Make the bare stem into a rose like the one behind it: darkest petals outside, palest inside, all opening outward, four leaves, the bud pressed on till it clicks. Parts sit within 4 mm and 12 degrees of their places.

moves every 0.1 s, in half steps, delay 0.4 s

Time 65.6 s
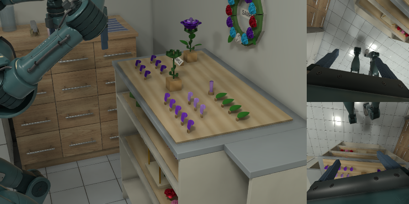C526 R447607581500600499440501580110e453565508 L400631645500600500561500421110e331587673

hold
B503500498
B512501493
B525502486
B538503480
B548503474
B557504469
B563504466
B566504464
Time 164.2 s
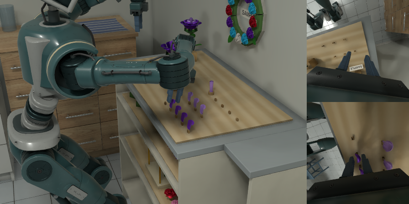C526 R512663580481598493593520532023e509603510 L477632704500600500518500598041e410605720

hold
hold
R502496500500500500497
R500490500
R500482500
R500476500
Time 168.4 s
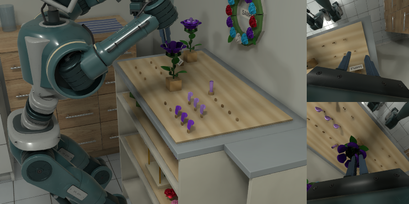C526 R508623629516598494405517526009e502574558 L477632703501600500518500598041e410605720

R500498500500500500508
hold
R500500500
hold
hold
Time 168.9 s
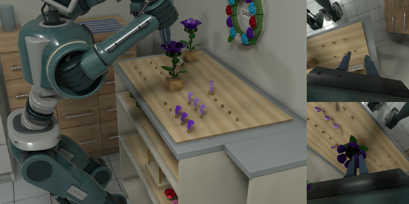C526 R508624629516598494405517526009e502574558 L477632704500600500518500598041e410605720

hold
R498484500500504500500
R496466496500510500500
R500450476500528500500e485470487
R508450448500550500506e486466467
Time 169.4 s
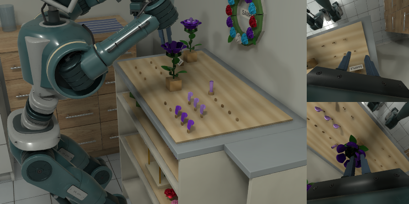C526 R508623629516598494405517526017e502574558 L477632704500600500518500598041e410605720

R514474417500574500500e497476440
R516508397500588500500e506490420
R516534391500596500500e511498413
R516546397500602500500e509504414
R513554405500604500500e506510420
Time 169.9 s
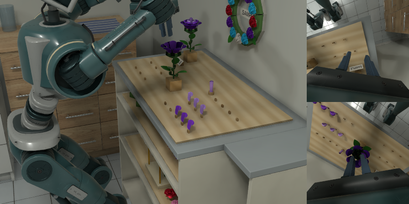C526 R509614622515598490415517550022e499569555 L477632704501600500518500598041e410605720

R513558411500604500500e502514424
R511560415500604502500e500516426
R510564419498604502500e498520426
R512572421498604500500e496526425
R512580423498602500500e494532425
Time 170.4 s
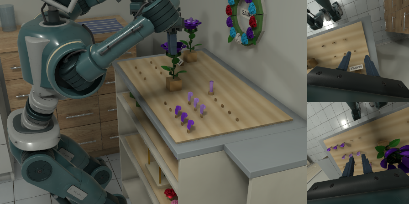C526 R513626593500598482496518598023e501570529 L477632704500600500518500598041e410605720

R511584431500594500500e498544428
R511586441500586500500e501560432
R507576460500566500500e506560450
R504558478500544500500e506550468
R501534492500522500500e505528486
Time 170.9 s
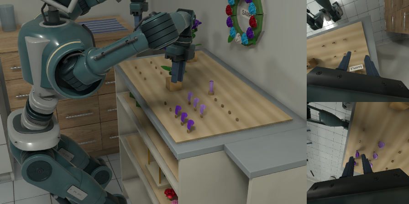C526 R515643574486598487570519569023e500575513 L477632704500600500518500598041e410605720

R500516498500508500500
R500504500500502500500
hold
hold
R500512500
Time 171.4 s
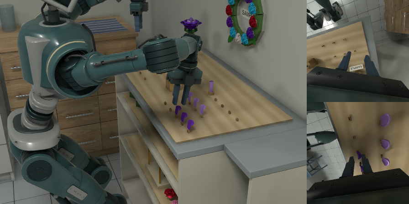C526 R516659567482598494593519532023e501588501 L477632703500600500518500598041e410605720

R500524500498500502500
R500522500
R500510502
R500504500
hold
hold
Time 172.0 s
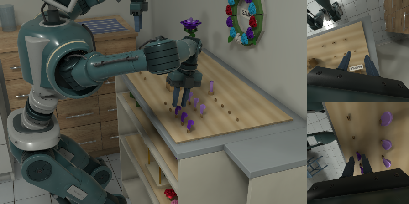C526 R516661567481598493593520532023e502589502 L477632703500600500518500598041e410605720

R500500500500500500485
hold
hold
hold
hold
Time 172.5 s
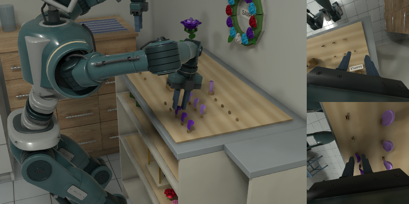C526 R516663567481598493593520532023e502589502 L477632703500600500518500598041e410605720

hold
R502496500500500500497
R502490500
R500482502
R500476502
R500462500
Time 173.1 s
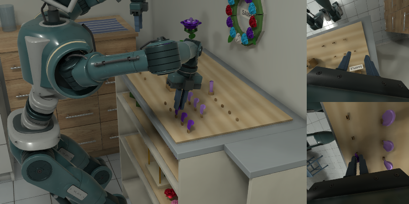C526 R516663567481598493593520532009e502589502 L477632703501600500518500598041e410605720

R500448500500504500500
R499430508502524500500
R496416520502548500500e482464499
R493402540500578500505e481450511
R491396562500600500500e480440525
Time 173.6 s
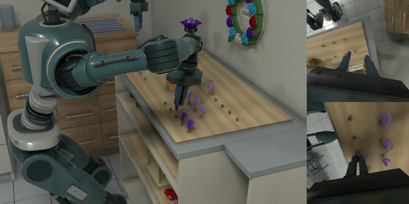C526 R516656567481598493593520532009e501587501 L478632704500600500518500598041e410605720

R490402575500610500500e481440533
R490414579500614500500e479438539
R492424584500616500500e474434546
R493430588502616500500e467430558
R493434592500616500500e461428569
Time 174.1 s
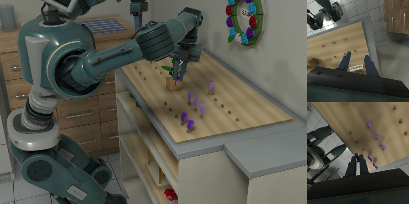C526 R515635575481598504596519481010e497577503 L477632703500600500518500598041e410605720

R491442596500616500500e458432583
R490452606500614500500e471450596
R490468610500610500500e482468605
R491504590500590500500e485482591
R493538560502566500500e487490567
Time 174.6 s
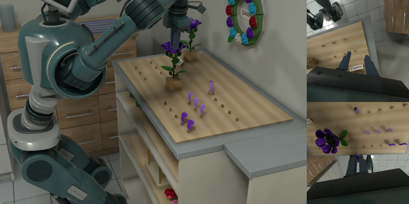C526 R514614597494598517533518407009e490559518 L477632703500600500518500598041e410605720

R498550526502536500500e495498534
R500544506e503502512
R502528500
R500514500
hold
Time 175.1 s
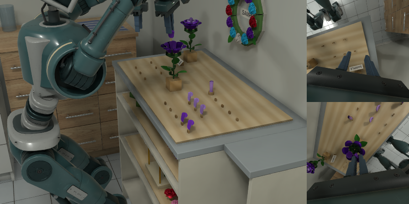C526 R511611621510598514451518415009e484551541 L477632704500600500518500598041e410605720

R500502498
hold
hold
R498512500506502496500e507504487
R498524502511502493500e514510477
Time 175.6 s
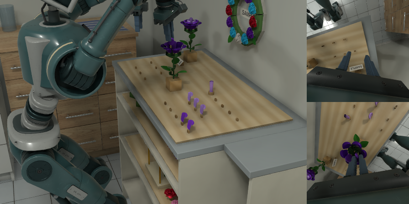C526 R511617622511598514446518418009e484551543 L477632704500600500518500598041e410605720

R498526500509502493500e513510481
R500522500504500496500e506506494
R500514500
R500508500
hold
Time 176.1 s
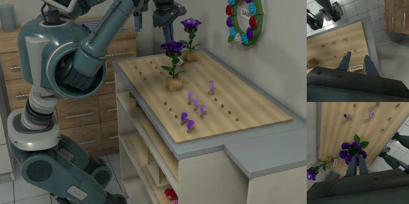C526 R511621622514597519446523419009e486553540 L477632703500600500518500598041e410605720

hold
R500500500
hold
R502500500500500500510
R500500500500500500508
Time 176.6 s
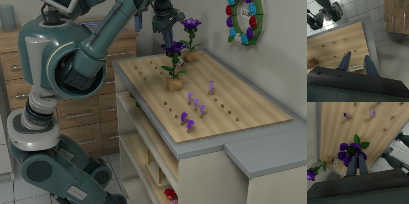C526 R511623622515597520446525419009e487553540 L477632704500600500518500598041e410605720

R500500500
hold
hold
hold
R498484498500498500500
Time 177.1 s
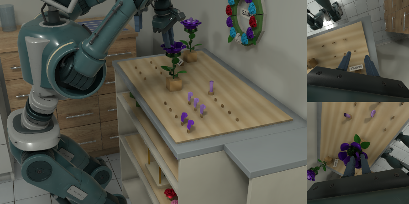C526 R511623622515597520446525419019e487553540 L477632703500600500518500598041e410605720

R497466492500492500500
R500450474500472500500
R506450448498450500506
R514476419498430502500
R516508399498416502500
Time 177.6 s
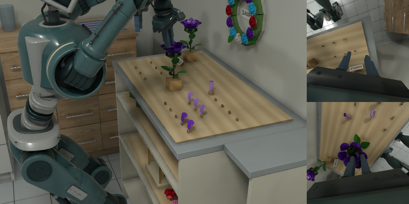C526 R511621622515597520447525419017e486553538 L478632704500600500518500598041e410605720

R516532391498404500500
R516544393496398498500e527572412
R516554399496396498500e519568429
R513560403496396498500e515564441
R513564405496396498500e512564451
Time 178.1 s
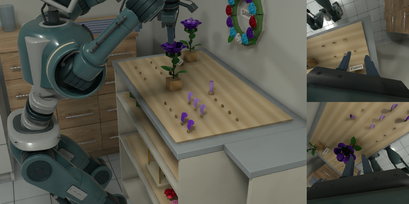C526 R513615606503597523490524403023e492561520 L477632704501600500518500598041e410605720

R515568407496396498500e507558458
R517574409496396498500e503554462
R517580411496398496500e499552464
R514584421498406496500e496548468
R513586433498416498500e496542472
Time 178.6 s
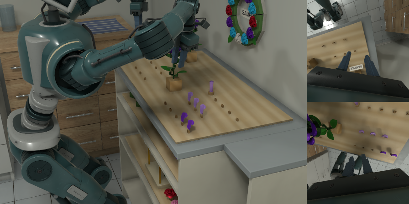C526 R516629579485598515572522434023e497579501 L478632703501600500518500598041e410605720

R510576453498436498500
R506560472500458498500
R503534488500478498500
R502514498
R500504502500498500500
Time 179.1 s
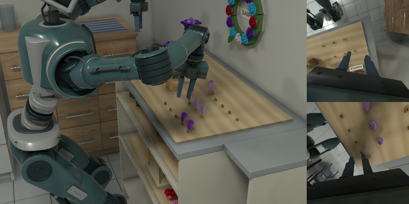C526 R520650557481598498597520512023e497592492 L477631703501600500518500598041e410605720

hold
hold
hold
R500512500500500502500
R500524500
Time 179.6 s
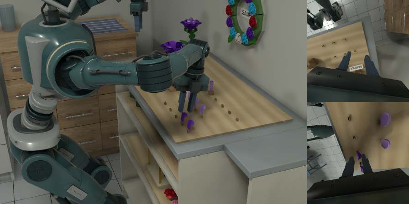C526 R521659554482598494593519532023e497596491 L477632704500600500518500598041e410605720

R500522500
R500512500
hold
hold
R500500500500500500485
hold
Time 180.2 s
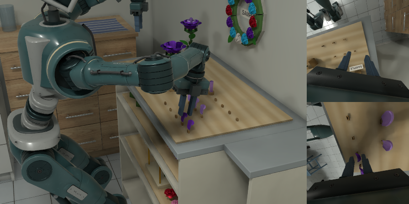C526 R521662554481598494593520532023e497597491 L478632703500600500518500598041e410605720

hold
hold
hold
hold
R502496500500500500497
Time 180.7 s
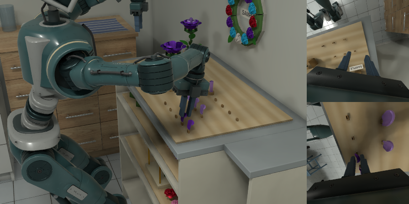C526 R521663554481598494593520532012e497597491 L477632704500600500518500598041e410605720

R502490500
R502482500
R502476502
R500464500
R498448502500502500500
R499430510500510500500e495470508
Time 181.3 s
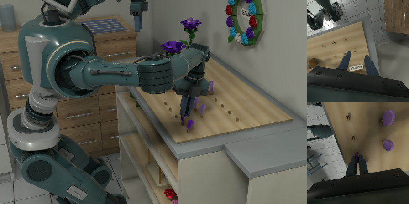C526 R520662554480598494592521532009e497597491 L477632703500600500518500598041e410605720

R498418522500522500500
R496408546498536500500
R496404572500546500500
R497408594500554500500e515438567
R496418604500558500500
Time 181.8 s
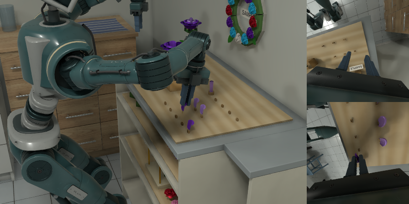C526 R521650555481598495593520529009e496593491 L477632703500600500518500598041e410605720

R496426610500560500500
R495432616500562500500
R497442618500562500500
R497448620500562498500e494450598
R496458624500558498500e488456603
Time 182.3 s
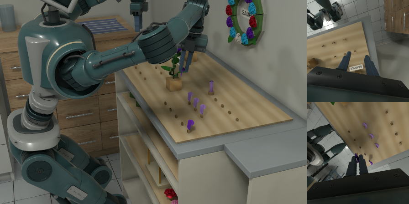C526 R520627574481598502597519488009e499579505 L477632704500600500518500598041e410605720

R497470622500552500500e488468607
R498496602500540500500
R500518576500530500500
R501534540502516500500
R501538514
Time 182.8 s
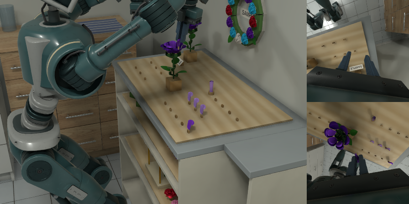C526 R519611605486598510577518439009e499567531 L477631703500600500518500598041e410605720

R500528498
R500514498
hold
R500502500
hold
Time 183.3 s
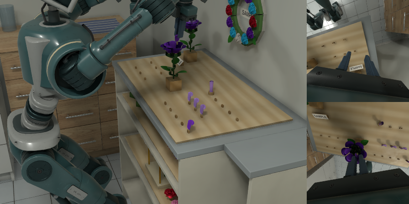C526 R519616622488598514561518423009e499567544 L478632703500600500518500598041e410605720

hold
R498514498
R496526498500498498500
R496530498
R498522500
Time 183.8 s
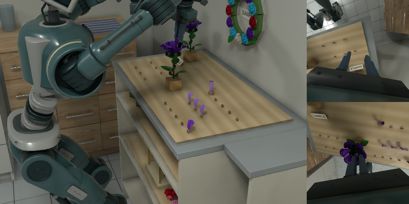C526 R519617622488598514561518423009e500567544 L477632703500600500518500598041e410605720

R500514500
R502508500
hold
hold
hold
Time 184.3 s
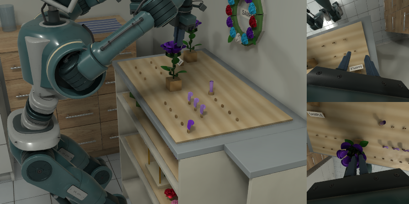C526 R519623622489598514562517424009e501568543 L477632704500600500518500598041e410605720

R498500500500500500508
hold
R500500500
hold
hold
